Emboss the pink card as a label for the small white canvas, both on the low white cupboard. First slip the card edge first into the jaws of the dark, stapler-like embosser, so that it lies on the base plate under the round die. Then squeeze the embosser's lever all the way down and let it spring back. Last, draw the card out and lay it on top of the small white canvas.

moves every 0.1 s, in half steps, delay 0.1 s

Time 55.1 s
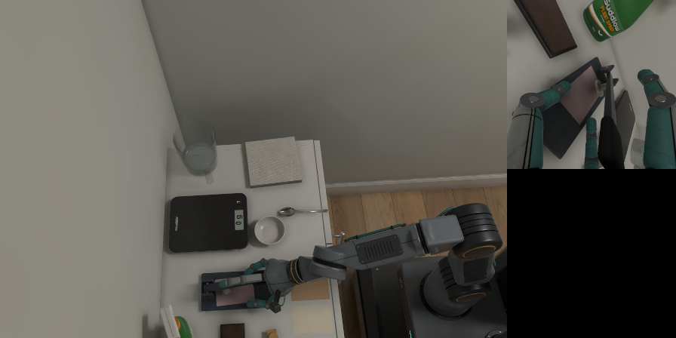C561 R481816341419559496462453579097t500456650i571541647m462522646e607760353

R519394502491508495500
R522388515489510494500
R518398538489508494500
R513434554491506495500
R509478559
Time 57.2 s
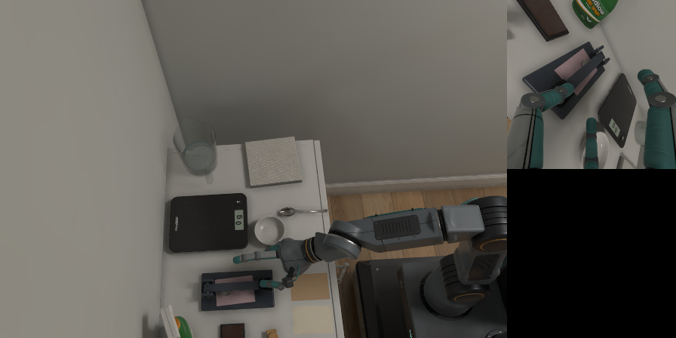C561 R491811351421561495466463586094t500461649i571541647m462522646e617758356

R485448503
R476416501
R471402495
R472424465504494501500
R480464435506486502500
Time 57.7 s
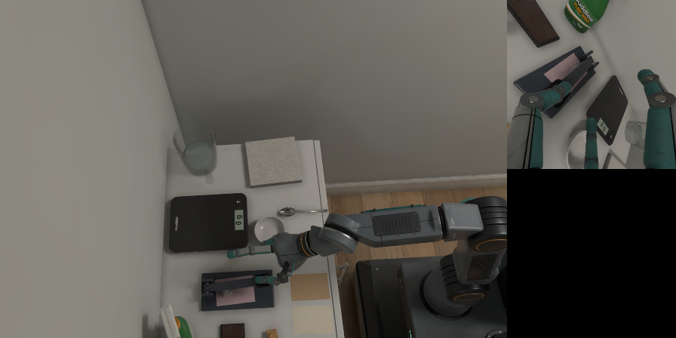C561 R487800352422562496465461585096t500457650i571541647m462522646e615759356

R483524438506486502500
R484570459
R484592482
R485590493
R490570497
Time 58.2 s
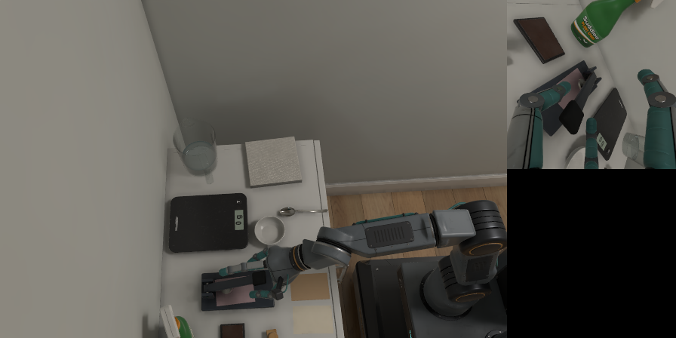C561 R483804343422562493460458582097t500456650i571541647m462522646e610760354

R494546501
R497526500
hold
hold
hold
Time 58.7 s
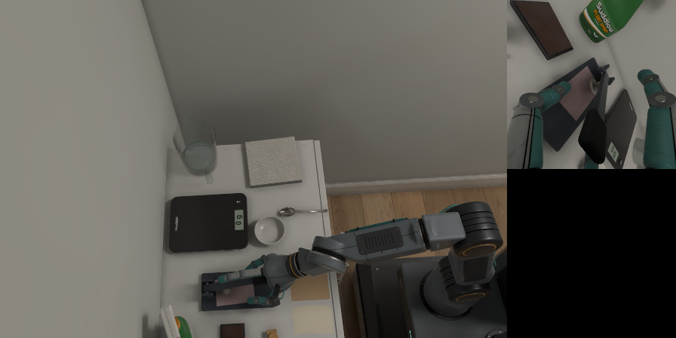C561 R482814342421561493460458582097t500456650i571541647m462522646e608760354

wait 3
R502498501
hold
hold
Rt500496498
Rt500495497
hold
hold
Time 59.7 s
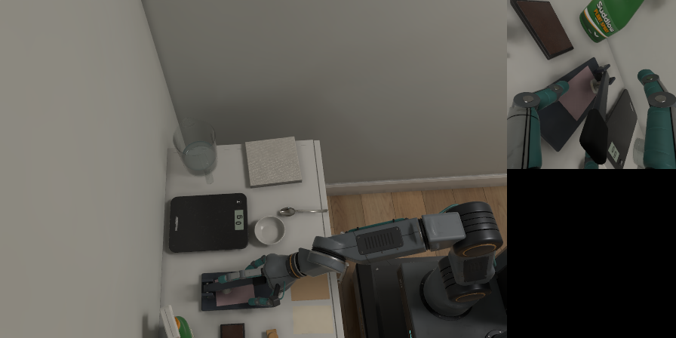C561 R482814342422562493460458582099t500453648i571541647m462522646e608760354

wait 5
R499506502
R496512502
R495524503
R493528502
R496528502
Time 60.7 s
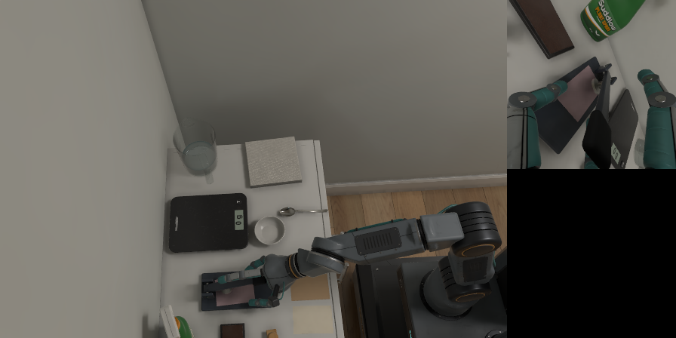C561 R481816342422562493460458582100t500451647i571541647m462522646e607760354

R499522502
hold
hold
Rt500499499
R499508504501500498500t500499499
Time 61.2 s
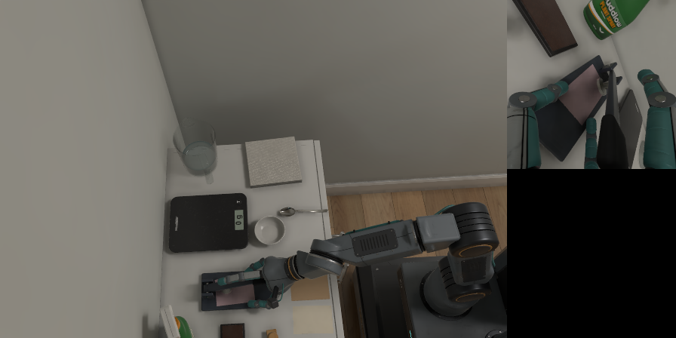C561 R481819342421561492460459582099t500453647i571541647m462522646e606761354

hold
hold
Rt500497501
Rt500510501
hold
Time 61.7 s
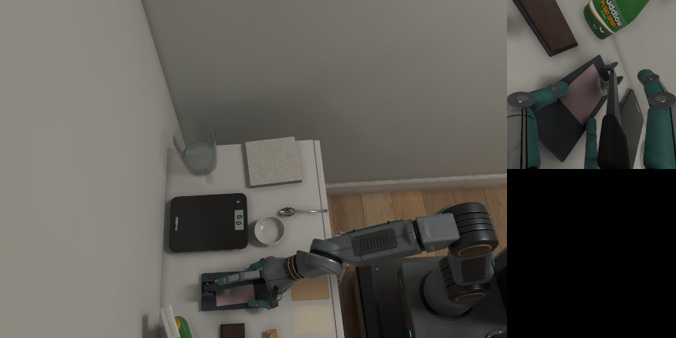C561 R481820342422562492460460582099t500454645i571541647m462522646e605761354

hold
R499500502t500504501m499500501
Rt500505500m499499501
Rt500506500m498498501
Rt500506500m498496501
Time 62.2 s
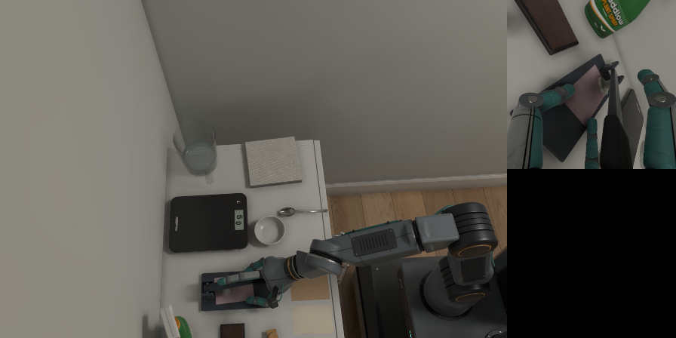C561 R481820343422562493460459582093t500463647i571541647m461524647e605761354

Rm498495501
Rm499493500
Rt500505499m499492499
Rm499491498
Rm499490498
Rm500490498
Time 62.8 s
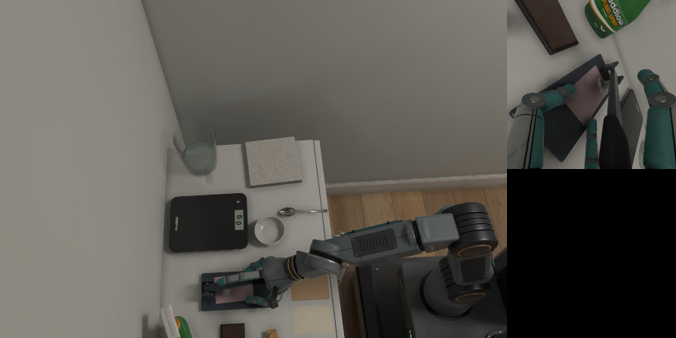C561 R481820343422562493460458582093t500464648i571541647m460524647e605761354

Rm501490498
Rm502489499
R503494500m504489499
R507488501m504489500
R524486502
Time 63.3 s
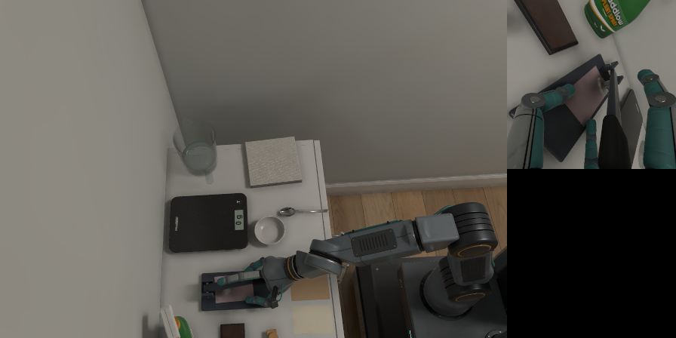C561 R481820343422562493460458582094t500464648i571541647m459522646e605761354

R546486503
R569480504
R582474504
R586466505
R582464504
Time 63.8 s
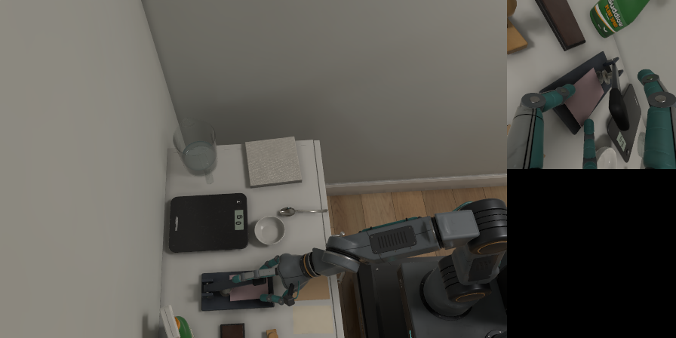C561 R492816343421561493460459582095t500464648i571541647m456520647e615758355

R566468504
R546476503
R526486503
hold
hold
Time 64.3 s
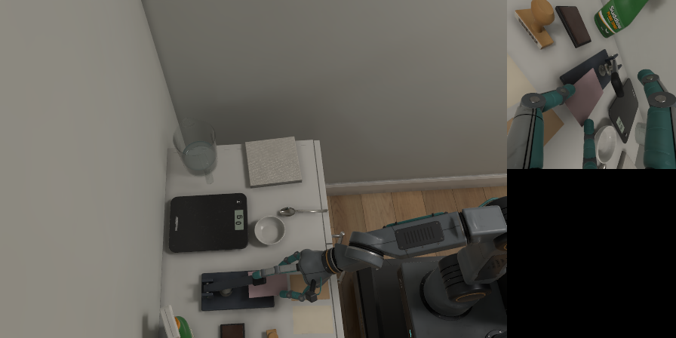C561 R503811343422562493460459582095t500464648i571541647m456520647e628757356

hold
hold
R501496511
R502494527
R503490554
R505486581502500501500
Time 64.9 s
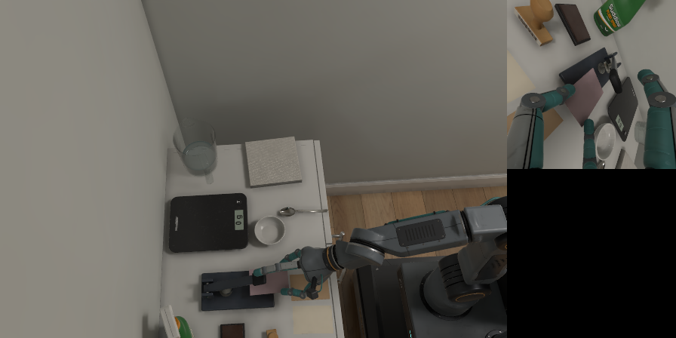C561 R503810346422562493460459582095t500464648i571541647m456520647e629757356

R505484609502498501500
R506484627503498502500
R506488640
R506492643503498502500
R506494646503498502500
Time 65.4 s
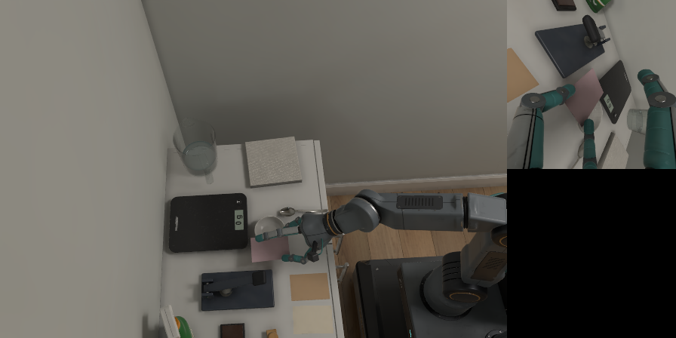C561 R505808369421561493459458581095t500464648i571541647m456520647e630757357

R506496646503498502500
R508498647503498502500
R508500647503498502500
R508500647505498504500
R506500646
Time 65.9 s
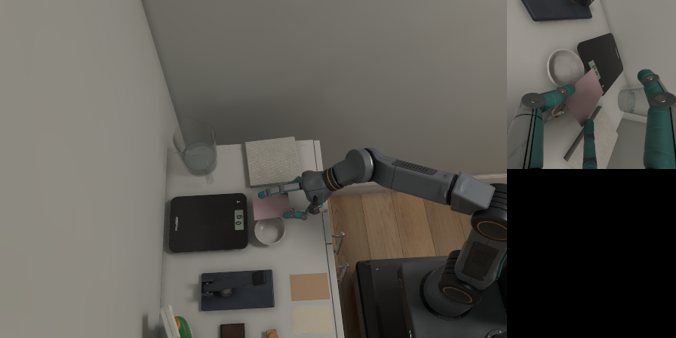C561 R506808398421560492458456580095t500464648i571541647m456520647e623757362

R508502644
R507506641503500502500
R508512631
R506516617
R506516589502500501500
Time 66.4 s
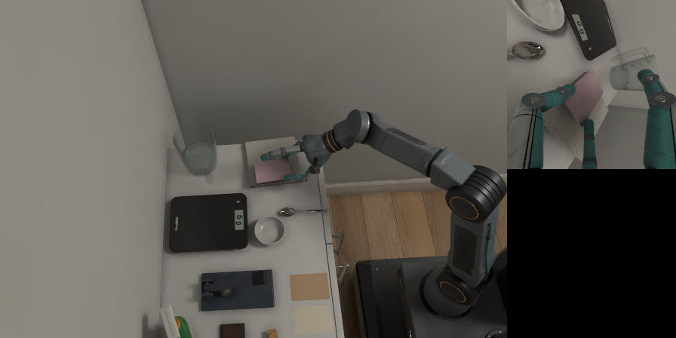C561 R508809427420559492458454578095t500464648i571541647m456520647e614760375

R503512561
R501506534
R500502516
hold
hold
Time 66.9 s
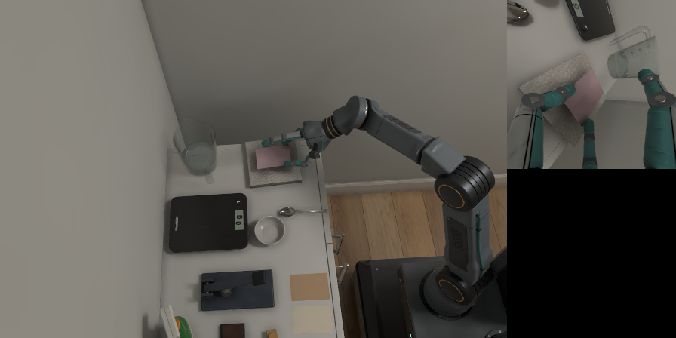C561 R508811437420559492458453578095t500464648i571541647m456520647e610763383

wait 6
R498506499
R497514500
R496526502
R496534505502500501500
R498532503
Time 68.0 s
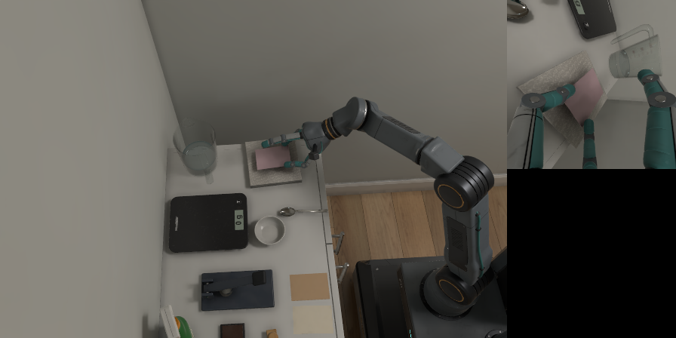C561 R508813437420559492458453578095t500464648i571541647m456520647e610764384

R499526502
hold
R500508500
hold
hold
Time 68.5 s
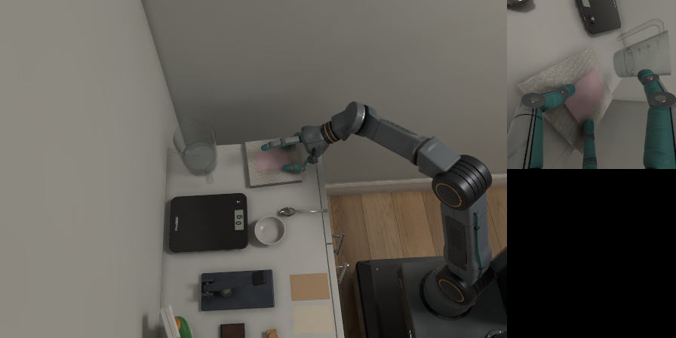C561 R508818438419558493459453578095t500464648i571541647m456520647e609764385

hold
R500494500t500486499i485491502m496507500
R500492500t500463497i487493500m483515499
R500486500t500447493i500500499m470524497
R500486500t500457495i511506498m476517499
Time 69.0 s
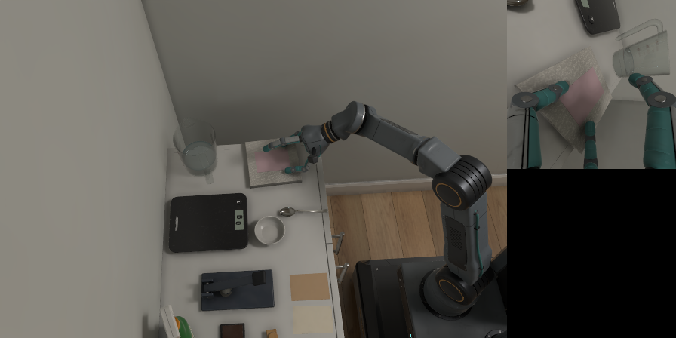C561 R508817438419558493459452578104t500447648i559534648m448529647e609764385

R498488499501498498500t500465492
R498488499t500479493m497501500
R498484499t500489496m500499501
R501478498t500495498
R506460499t500501501
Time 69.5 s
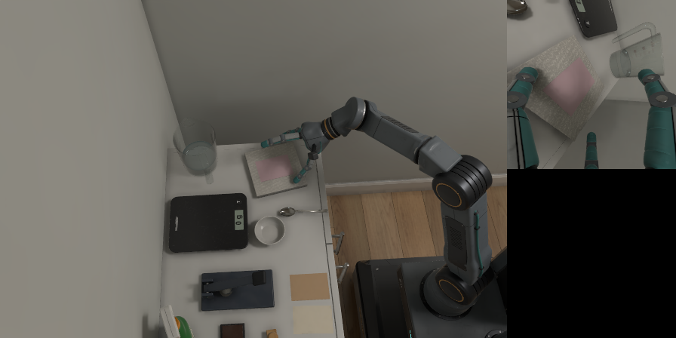C561 R508813438420559492458453578142t500409642i571541646m428541646e609764385

R513440500t500507504
R530422504t500508504
R545412505t500507503
R549416506
R546426503
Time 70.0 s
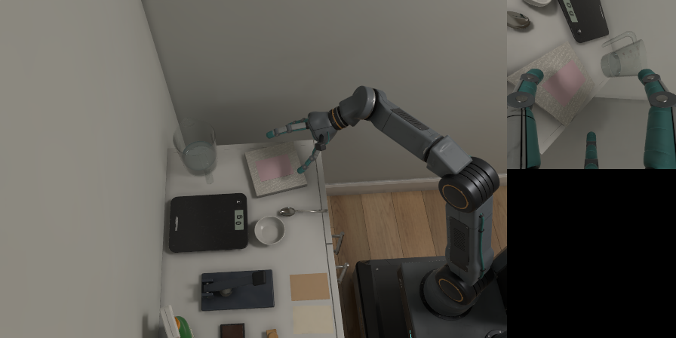C561 R513800438419559493458452577142t500417646i571541646m429541647e612763382

R536444503
R524462502
R514478501
hold
hold
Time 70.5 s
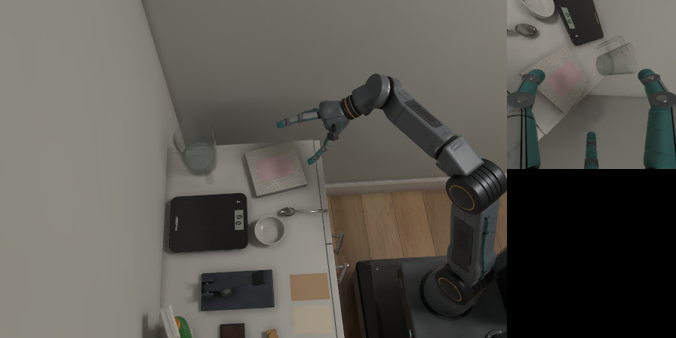C561 R519791439419559493458452577142t500418646i571541646m429541647e616761381

hold
R500498500
hold
hold
hold
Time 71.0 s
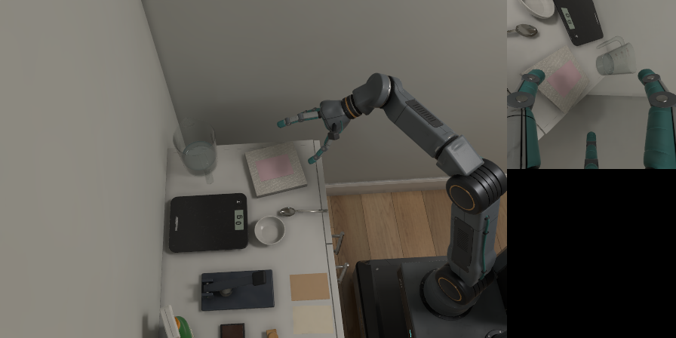C561 R519790439419559492458452577142t500418646i571541646m429541647e616761381

hold
hold
hold
hold
hold
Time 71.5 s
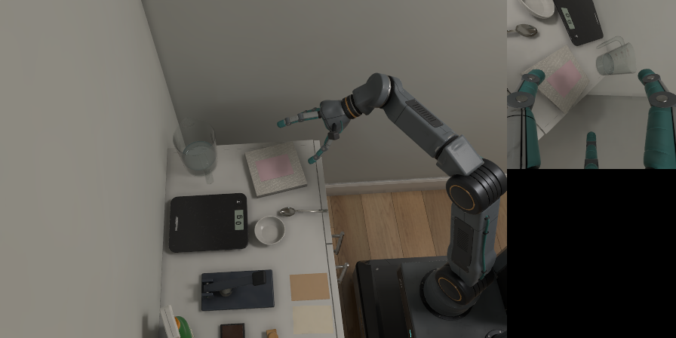C561 R519790439419559492458452577142t500418646i571541646m429541647e616761381

done
